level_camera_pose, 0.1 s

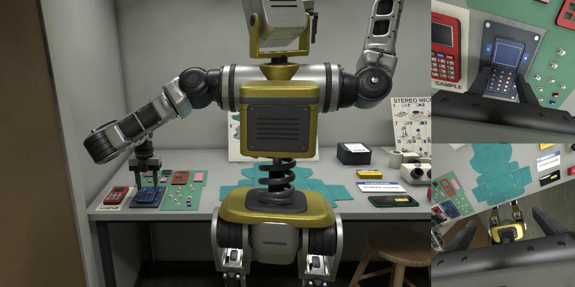R 257 34 1181, 0 100 0, 99 0 -17, 110. L -271 545 1174, 0 100 0, 100 0 -4, 51. Base. Camera 589, -1 31 95, 100 3 0
R564509545500600500599500483110 L432636544500600500600500496051 B500500500

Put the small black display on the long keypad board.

L433634547
